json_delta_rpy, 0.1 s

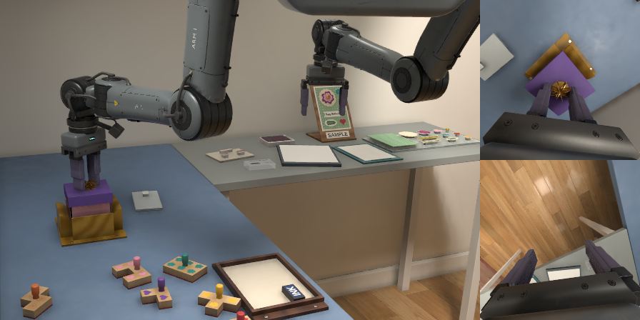R 531 -64 236, 0 0 -100, 0 100 0, 94. L 296 536 116, 0 0 -100, -82 57 0, 37. Base. Camera -984 275 561, 95 -7 -29, -7 -100 2

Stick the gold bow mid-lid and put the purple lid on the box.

{"left": {"position": {"x": 0.2, "y": 0.0, "z": -3.5}, "grip": 0.36}}
